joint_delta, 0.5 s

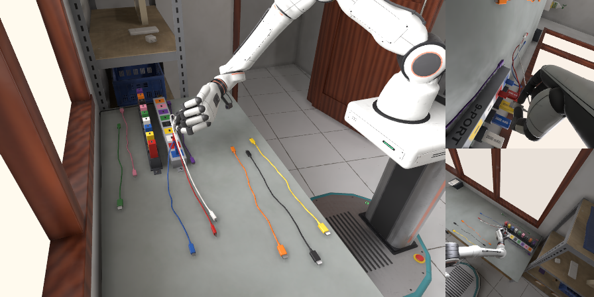R joints 35 52 92 -61 -77 -21, 774 -222 100, 94 -8 -33, 8 100 -2, 1, tips 25 49 156, 26 80 158, 9 64 89, -14 61 79, -31 59 72. Torso joints 566. Base. Camera 881 637 651, -25 -76 -61, -95 31 0

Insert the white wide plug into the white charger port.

R514553437511487570499t501515492i503486492m500500500r500500500l501500501 B500500500
